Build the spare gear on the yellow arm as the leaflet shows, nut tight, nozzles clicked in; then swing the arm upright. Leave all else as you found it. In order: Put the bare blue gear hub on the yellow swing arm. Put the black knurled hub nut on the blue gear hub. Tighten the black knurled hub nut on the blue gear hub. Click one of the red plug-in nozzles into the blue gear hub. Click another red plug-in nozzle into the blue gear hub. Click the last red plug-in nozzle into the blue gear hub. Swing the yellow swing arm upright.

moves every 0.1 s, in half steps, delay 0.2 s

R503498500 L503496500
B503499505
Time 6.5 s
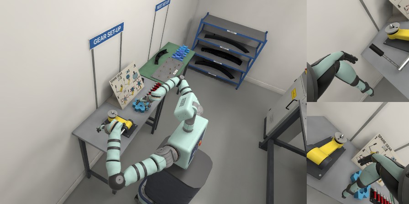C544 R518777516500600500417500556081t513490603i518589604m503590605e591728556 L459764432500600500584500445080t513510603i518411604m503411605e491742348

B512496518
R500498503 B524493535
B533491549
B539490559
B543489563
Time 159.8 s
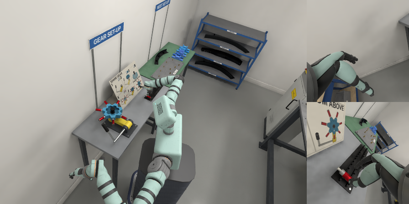C544 R536809595499600500545500589032t512517605i518561606m503561605e587726554 L441764358500600500599500488080t513510603i518411604m503411605e512741302

R500532500500502500500
R502522497
R504510498
hold
hold
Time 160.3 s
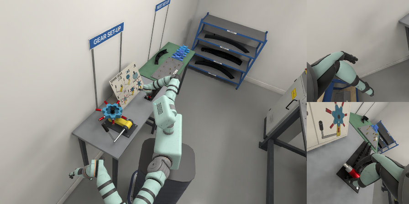C544 R536818594500600500546500589032t512517605i518561606m503561605e580727556 L441764359500600500599500488080t513510603i518411604m503411605e512741302

hold
Rt501504500i500496500m500497500
Rt501506500i500494500m500495500
Rt500507500i500493500m500495500
Rt500506500i500493500m500494500
Rt500505500i500498500m500494500
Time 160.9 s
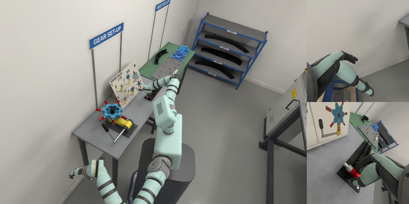C544 R536818594500600500546500589024t513521605i518557606m503558606e580727556 L441764359500600500599500488080t513510603i518411604m503411605e512741302

Rt500505500i500499499m500494500
Rt500505498i500493498m500498499
Rt501514495i500486496m500496498
Rt502523491i499481494m500493496
Rt503525490i499481493m501491496
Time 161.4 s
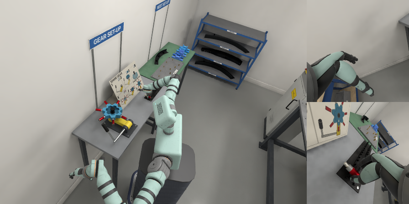C544 R536818595500600500546500589017t513525605i518556606m503553606e580727556 L441764359500600500599500488080t513510603i518411604m503411605e512741302

R498494499t503525490
R498480499
R498464496499498502500m500491496
R493448485498494503500
R483440471495488504500t502522492i500485495m500492497
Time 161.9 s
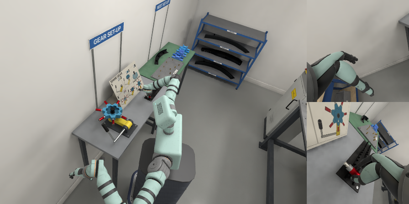C544 R536816594500600499545500589013t513527604i517552605m504553605e583726555 L441764359500600500599500488080t513510603i518411604m503411605e512741302

R467442445487478505500t502519493i500487496m500494498
R451448420480470508500t502521492i499486495m500493497
R443452407477466508500t503524490i498484494m500491496
R439454402475462507500t503525489i499483493e504504501
R438460400472460505500e491508509
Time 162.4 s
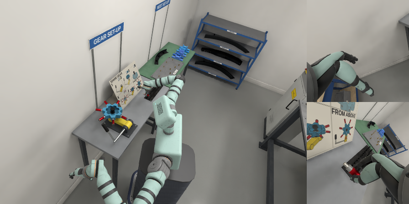C544 R528803582497599490531511595013t513527604i518552606m504553605e589724552 L441764358500600500599500488080t513510603i518411604m503411605e512741302

R436464399471460504500e472508515
R434470398472462502500e455506520
R432476394471462499500e440506524
R431482393470460498500
R431486396471460497500
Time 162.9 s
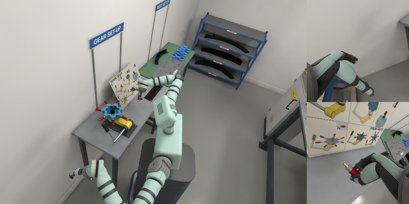C544 R509792551502593464492537593013t513527604i520551606m504553605e581725556 L441764359500600500599500488080t513510603i518411604m503411605e512741302

R436494407475464494500
R441504420479472495500
R457512446487484498500
R472516473
R488510489
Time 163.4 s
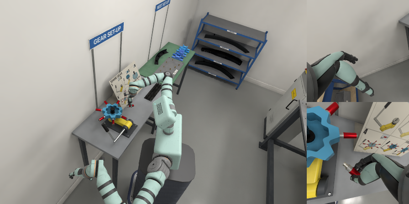C544 R492791525521583448467556576013t513527604i520551606m504553605e558726559 L441764358500600500599500488080t513510603i518411604m503411605e512741302

R500502497t503518493i497488495m500493497
Rt503518494i497489496
hold
Rm500494498
R500498500501500498500
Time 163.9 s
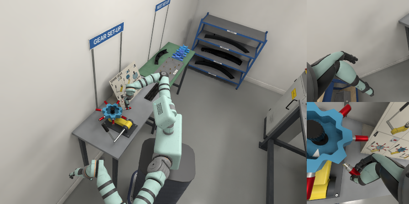C544 R490793523522582447466557575013t513526604i518552605m504552605e555726559 L441764358500600500599500488080t513510603i518411604m503411605e513741302

R500498500501504496500
R498498499502506494500
R496498499502506494500
R492498497502506497500
R491498496
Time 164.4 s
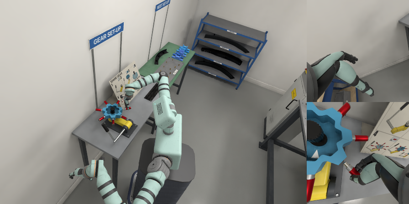C544 R489793523523582447470558576013t513526605i517552606m503552605e552727559 L441764358500600500599500488080t513510603i518411604m503411605e512741302

R489496495501500498500
R490496493
R487496494t503521492i500486495m501493497
R486496492t504523490i500485494m501492496
Rt504522490i500484493
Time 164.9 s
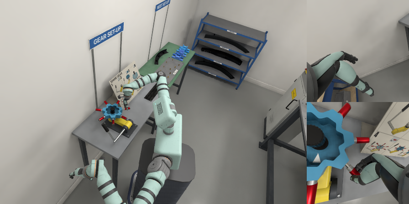C544 R487793523524582447473558577013t512527604i517552606m503552605e549727559 L442764359500600500599500488080t513510603i518411604m503411605e512741302

R498498499t502510495i499491496m500498499
Rt502510496i499489496m500498500
Rt500490505i500503502m499504503
Rt500494504i500500502m499501503
Rt500497503i500498501m499499502
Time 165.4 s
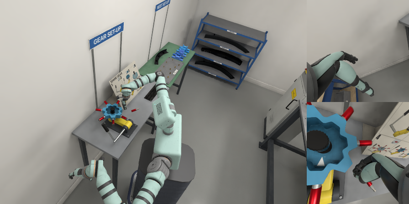C544 R485793522524582448473557577000t512539600i518545604m504546602e547727559 L441764358500600500599500488080t513510603i518411604m503411605e513741302

Rt500502501i500496500m500497501
Rt500503500m500495500
Rt501505498i499495498m500498499
Rt502515494i499489496m501495498
Rt502515494i499489496m501496498
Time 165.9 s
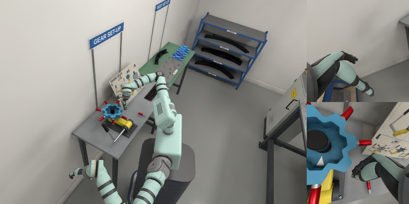C544 R485793522524582448473557577000t512535605i518544606m503544605e547727559 L441764358500600500599500488080t513510603i518411604m503411605e513741302

Rt501506498i499495498m500499499
Rt501501500i499497499m500501500
Ri499498499
Rt501502499
Ri500497499
